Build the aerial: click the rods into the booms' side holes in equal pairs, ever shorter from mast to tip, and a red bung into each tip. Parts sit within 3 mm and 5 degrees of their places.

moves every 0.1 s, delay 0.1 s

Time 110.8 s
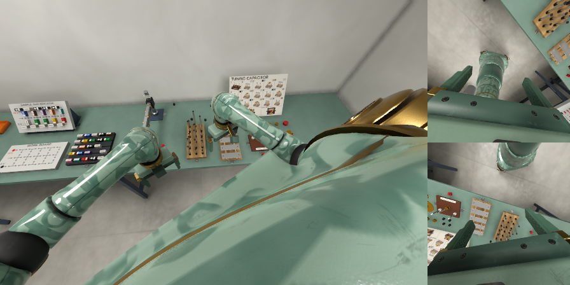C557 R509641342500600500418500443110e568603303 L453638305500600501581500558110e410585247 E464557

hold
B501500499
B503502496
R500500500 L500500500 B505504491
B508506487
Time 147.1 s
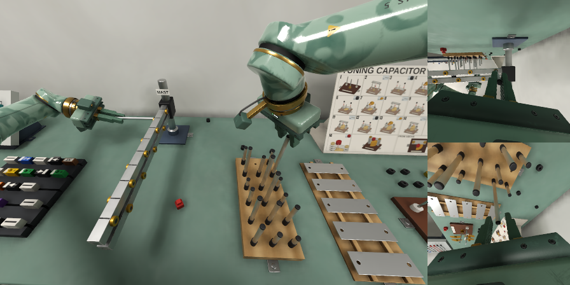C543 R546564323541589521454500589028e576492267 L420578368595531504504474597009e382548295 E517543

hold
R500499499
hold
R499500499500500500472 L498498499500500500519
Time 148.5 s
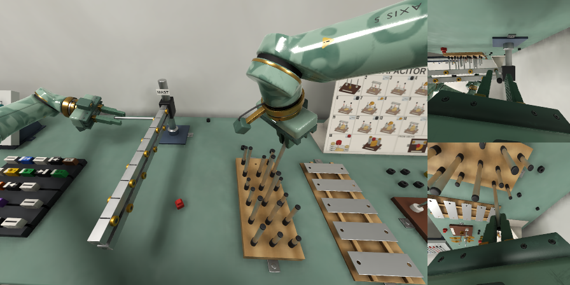C543 R546566323541589521454500589009e576493268 L420577368595531504504474597028e382548295 E517543

R506464499500500507500 L513480494499501504500
R511458500499499513500 L525479494497502509500
R516460501499498517500 L533480493495502513500
R516466501499498519500 L536483492494502516500
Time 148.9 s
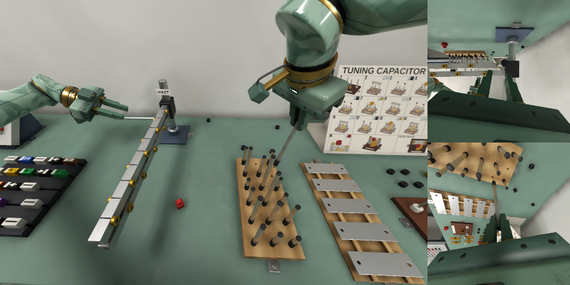C543 R549551323529593521453495588009e581488262 L427569366592539502508478597028e379545293 E517543

R510472504499499520500 L537486491494501518500
R504478508498499520500 L537488490494499518500
R496486513499499519500 L536490489495498518500
R489494518499499519500 L536491487496497518500
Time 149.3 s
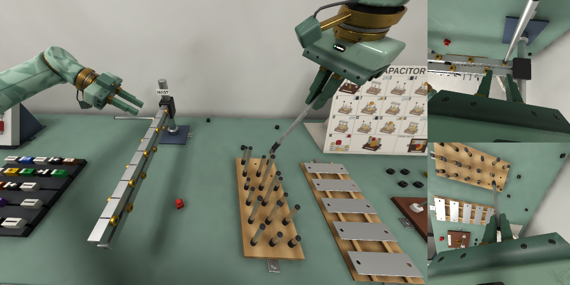C543 R552540326501598519454483587009e594491256 L443564362579562497512489599028e380540294 E517543

R483502520499499520500 L536492486496495518500
R481507521499500520500 L535492486496494518500e512485512
R479510522500501520500 L534493486497493518500
R477513522500501520500 L532493485497492517500
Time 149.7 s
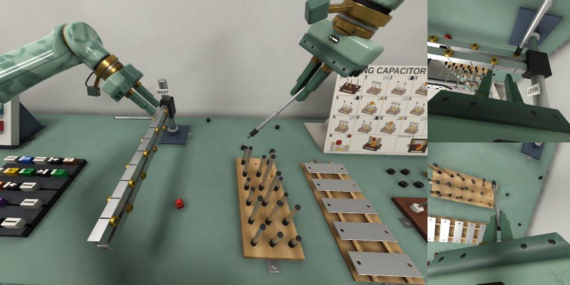C543 R547540333476596518459474587009e596499262 L456561357562578498508496600028e384535298 E517543

R475516521500501520500 L530495485497491516500
R473518522500501520500 L530495485498490516500
R471520522501501520500 L529496484498489516500
R469521522501502520500 L528495484497488515500
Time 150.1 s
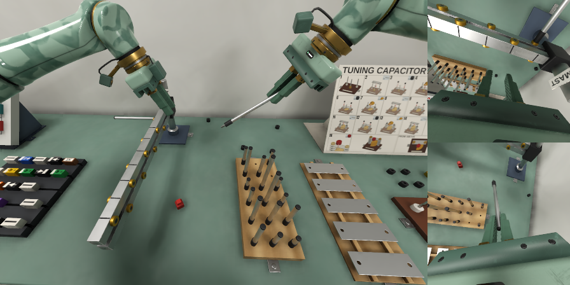C543 R535547344447583518471463588009e596512269 L471559350539592502493500600028e393528305 E517543

R466523522501503521500 L528496482497488514500
R464524523502503520500 L527496482498489513500
R462526522503503520500 L522497485499492508500
R460526522503503520500 L514498490499496503500
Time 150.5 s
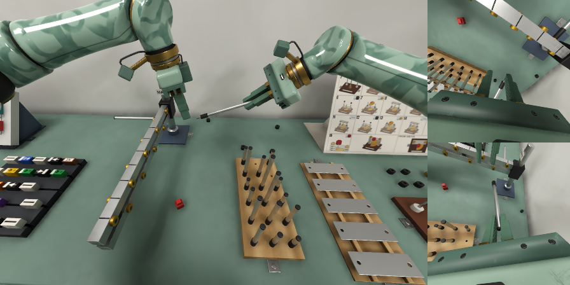C543 R523556353428566520484456588009e592528276 L481557343521598504478501598028e406521312 E517543

R457527521503503518500 L506499495
R457527520503503515500
R466520515502503510500
R477512508
